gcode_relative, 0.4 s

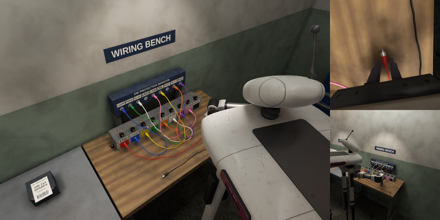R 633 -107 884, 7 -15 -99, -90 -43 0, 24. Base. Camera -212 439 1872, 73 -19 -65, -26 -97 -1

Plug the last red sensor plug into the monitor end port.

G91 G1 X0.7 Y-1.0 Z-5.7 A0.0 B0.0 C0.0 S0.5
